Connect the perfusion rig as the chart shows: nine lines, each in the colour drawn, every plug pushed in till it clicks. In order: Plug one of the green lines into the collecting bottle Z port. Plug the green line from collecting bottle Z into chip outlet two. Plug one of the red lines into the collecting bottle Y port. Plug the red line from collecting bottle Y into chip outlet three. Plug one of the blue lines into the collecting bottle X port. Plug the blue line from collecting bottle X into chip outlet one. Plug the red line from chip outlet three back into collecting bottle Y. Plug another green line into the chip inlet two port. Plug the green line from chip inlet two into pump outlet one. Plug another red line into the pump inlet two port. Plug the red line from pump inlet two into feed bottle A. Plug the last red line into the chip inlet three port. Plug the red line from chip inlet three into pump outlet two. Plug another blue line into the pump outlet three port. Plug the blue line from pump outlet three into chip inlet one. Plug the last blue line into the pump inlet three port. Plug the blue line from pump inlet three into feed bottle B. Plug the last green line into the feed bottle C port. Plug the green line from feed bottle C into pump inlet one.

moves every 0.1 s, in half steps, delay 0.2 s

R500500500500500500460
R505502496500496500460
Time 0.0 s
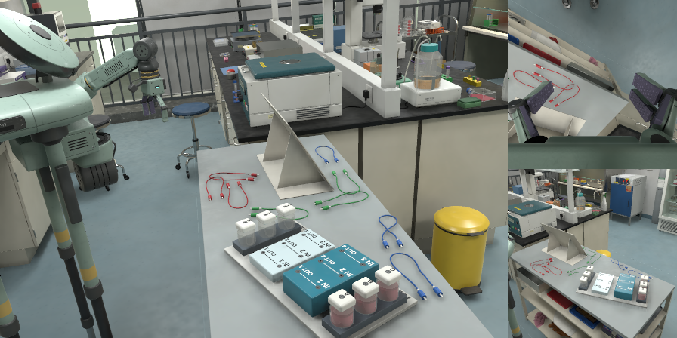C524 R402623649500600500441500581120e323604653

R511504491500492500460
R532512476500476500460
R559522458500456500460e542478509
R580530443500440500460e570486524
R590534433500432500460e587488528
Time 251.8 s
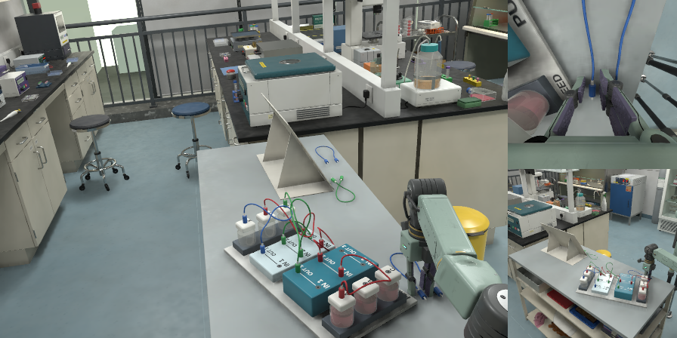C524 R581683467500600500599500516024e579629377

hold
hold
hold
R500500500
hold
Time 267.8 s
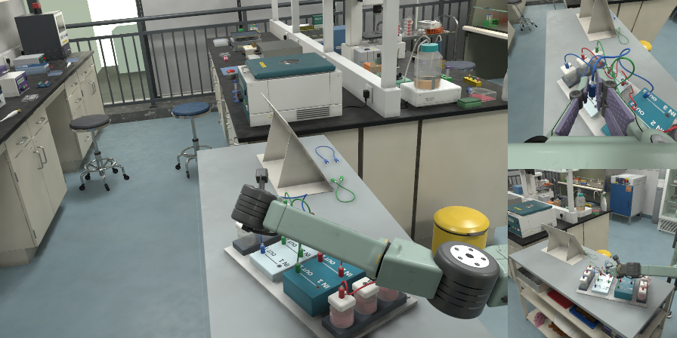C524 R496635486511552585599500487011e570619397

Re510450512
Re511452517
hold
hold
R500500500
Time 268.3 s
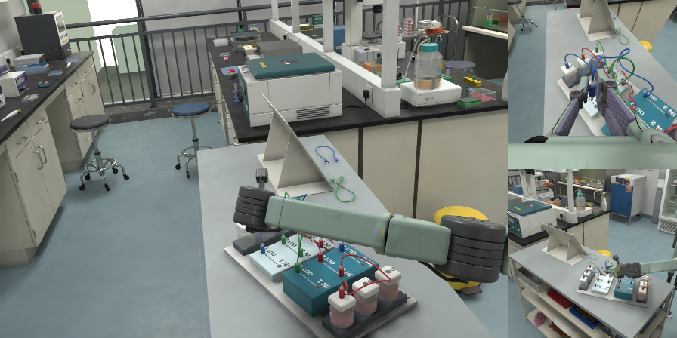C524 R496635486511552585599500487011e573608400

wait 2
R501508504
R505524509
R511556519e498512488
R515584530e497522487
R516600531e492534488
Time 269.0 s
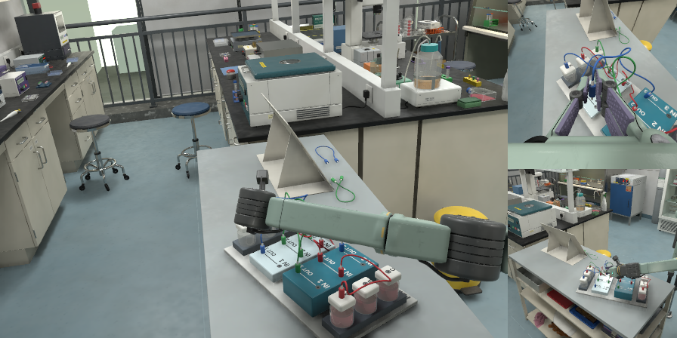C524 R497640488511552585599500487011e573610399

R512598524e491538489
R509578513
R504554505
R500532500
R500518500
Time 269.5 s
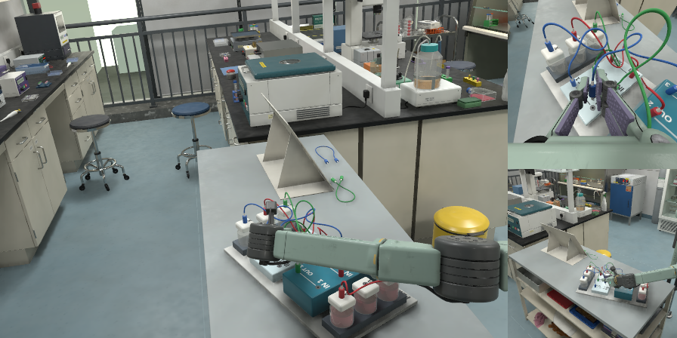C524 R500663493511552585599500487011e571618396

hold
hold
hold
hold
hold
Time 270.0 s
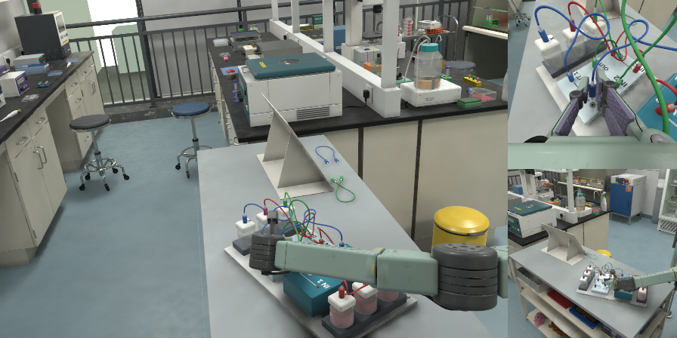C524 R500665493511552585599500487011e571620396

R500510494503500500500
R501520492506500500500
R499520493
R500512497
R500508497
R499508496
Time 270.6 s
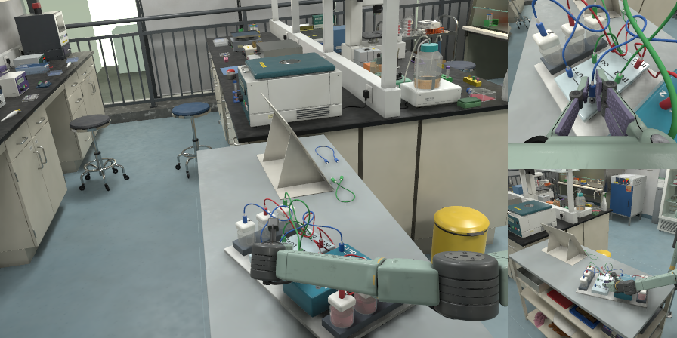C524 R500668492511550586599500487011e571623394

R498506491
R498502488
R497500484492500499500
R497500484483500501500
R498502488470500505500
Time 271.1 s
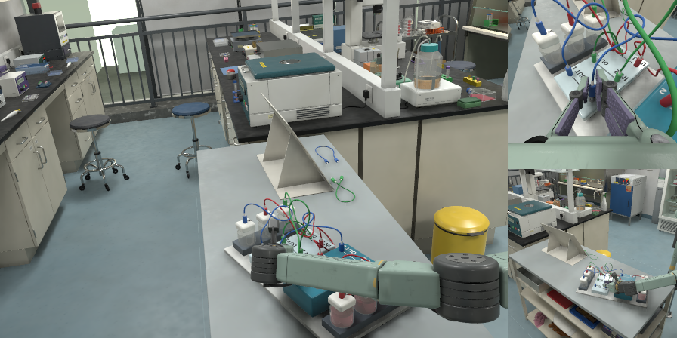C524 R500668491511551585599500487011e571623394

R499504493460500505500
R500502497454500505500
R499502498457500505500e502454548
R500502500473500502500
hold
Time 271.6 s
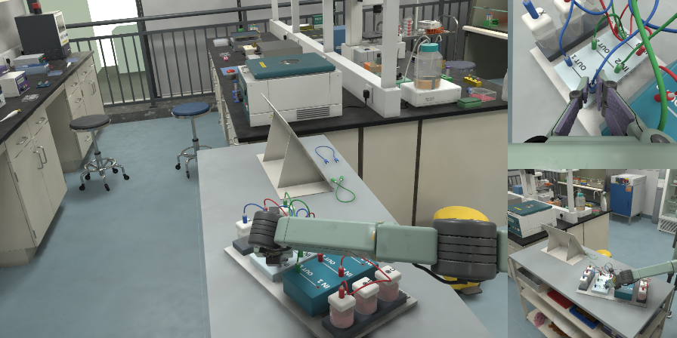C524 R500668490508576565599501486011e571609404

R499502496497498500500
hold
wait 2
R499502496498500501494
R499502496498500501494
R499502496499500498494
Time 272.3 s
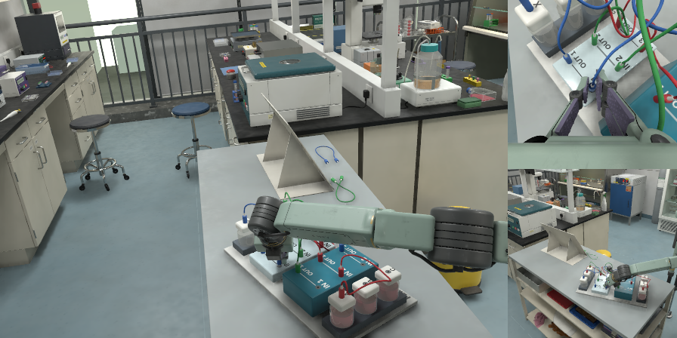C524 R500668490508579561599501487011e572608405

R497502497499500498500
hold
R499508496
R499516496
R498524494
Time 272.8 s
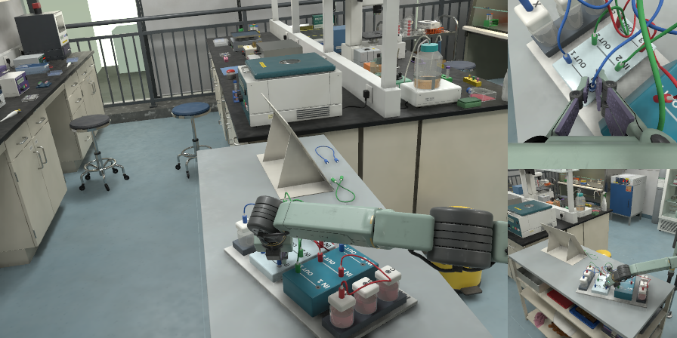C524 R500668490508579561599500487011e571608405

R498530494
R498530494
hold
hold
hold
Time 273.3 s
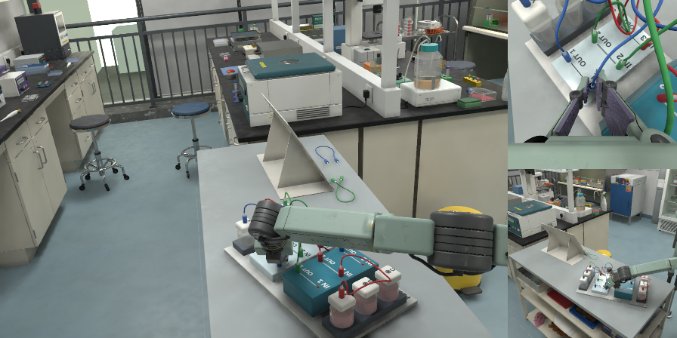C524 R500670489508578562599501487011e571610404

R497512497
R497504497497500500513
R499502496497500500500
hold
R501496502
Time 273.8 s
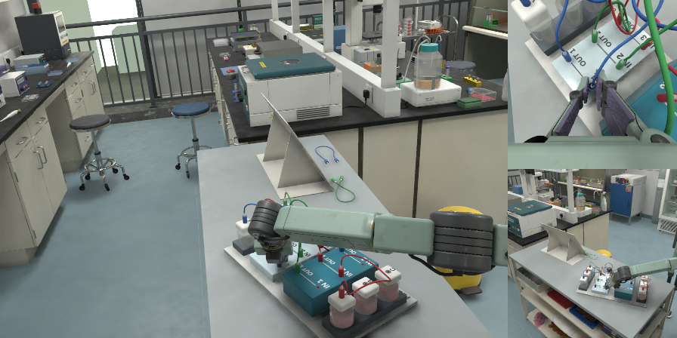C524 R500670489508579561599500487016e571609404

hold
hold
hold
R499496498
R499490493e499504493
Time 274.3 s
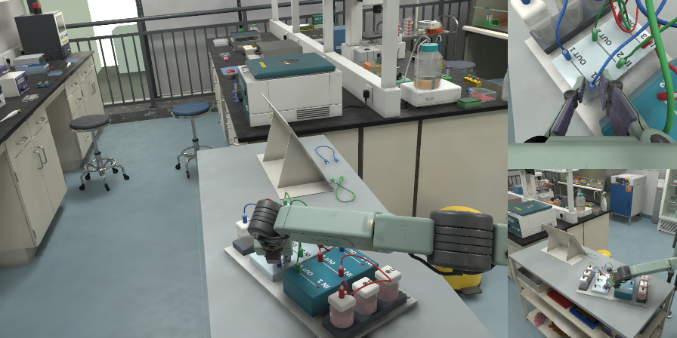C524 R500670489508579561599500487024e571609405

R497474481e503506482
R496454467e507496481
R494430456e510492478
R494414447e510492478
R495402444496500501500e510494481
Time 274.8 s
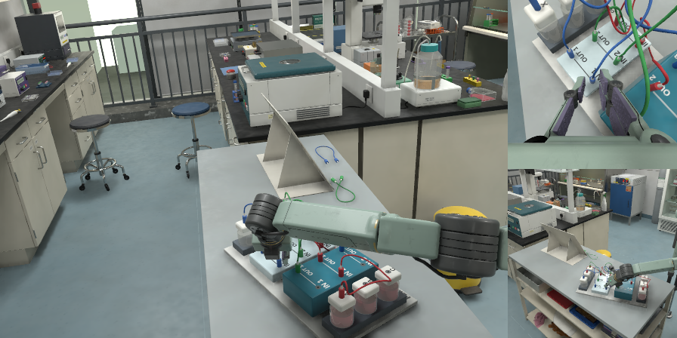C524 R499660483508579561599500487024e573608400

R499396446491500502500e509486492
R505392456481498506500e509474508
R515394469472498511500e507466518
R534406484468496512500e513464512
R553426497470492507500e517468499
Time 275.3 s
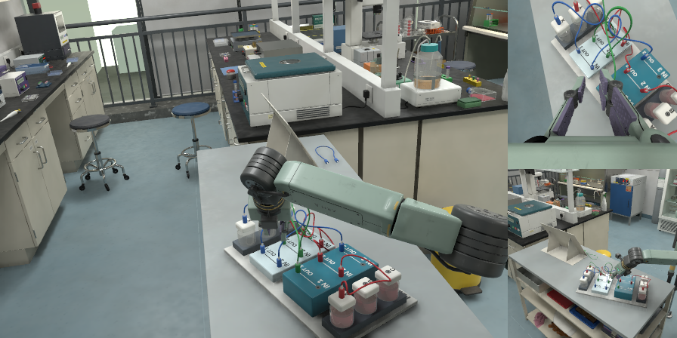C524 R500630469502588548599505488024e576603399

R580452514477488504500e519484476
R602474524484484500500e516504457
R611488529489482499500e508520459
R617488532490482498500e511508467
R617490532490484498500e514494480
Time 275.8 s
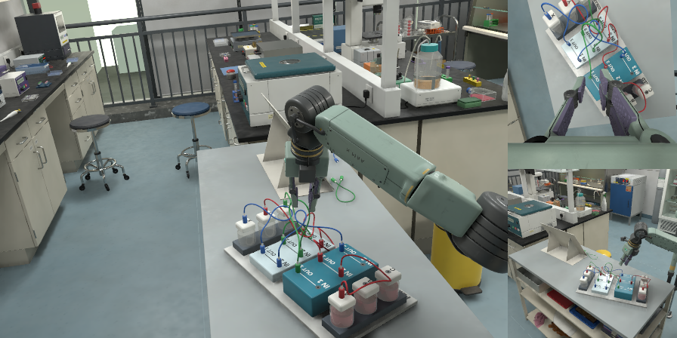C524 R522620473494594533600507499024e580601392

R618490534490484498500e511494488
R612492530493484498500e512486495
R596494526493486498500e507486502
R565496518496490498500e497498508
R537498513497496497500e489508509
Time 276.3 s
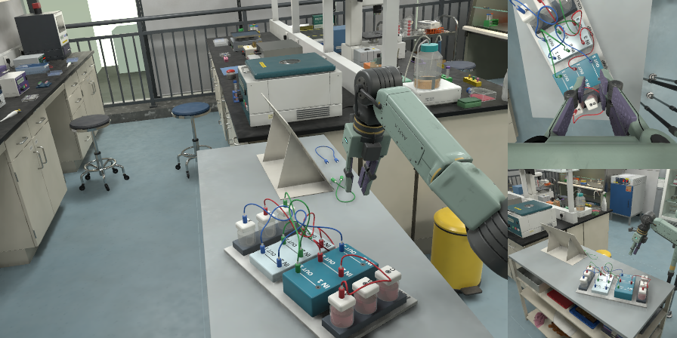C524 R550618480489596524599508514024e584598389

R515502505e492508506
Re495504504
hold
hold
hold
B500498500
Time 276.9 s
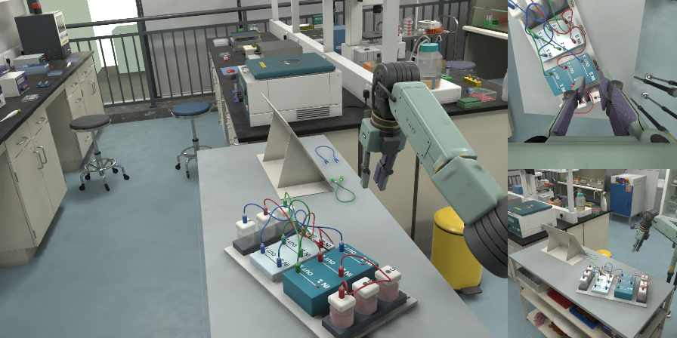C524 R555617482490597523598507516024e582599390

B499495500
B498490500
B498486500
B498482500
B497479500
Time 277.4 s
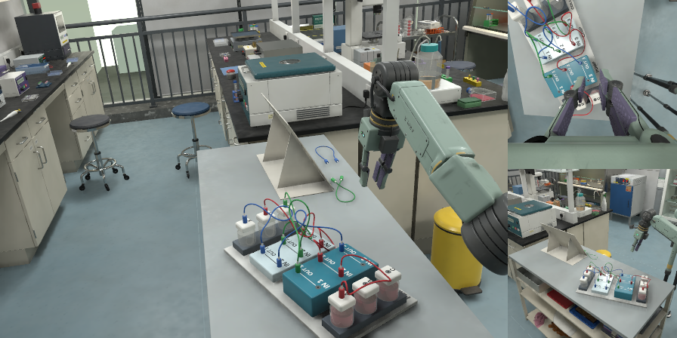C524 R555617487490597523599507516024e582599394

B496475500
B496472500
B496469500
B495466500
B494463500
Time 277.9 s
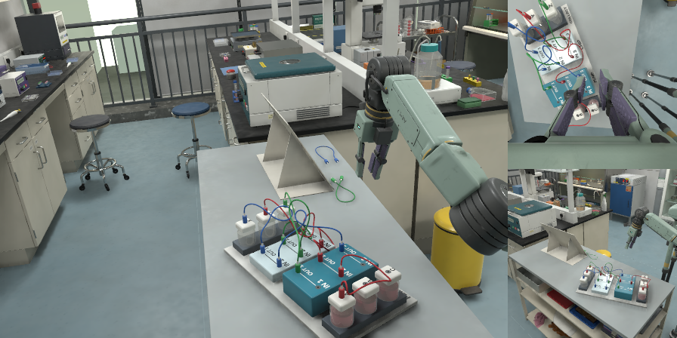C524 R555617499490597523599507516024e582599407

B494461500
B494460500
B494457501
B494457501
B494455500
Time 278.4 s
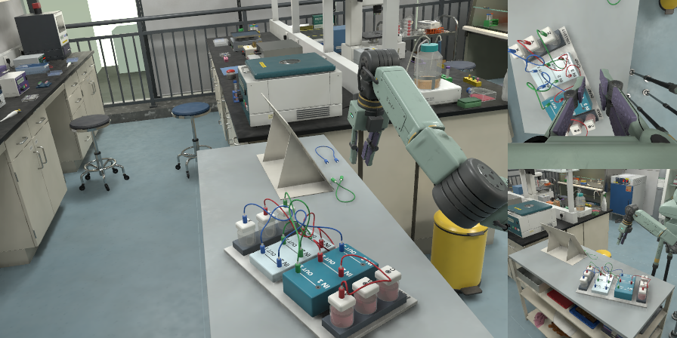C524 R556617521490597523598507516024e583599429

B493455500
B493455500
B493455500
B494455500
B494456500
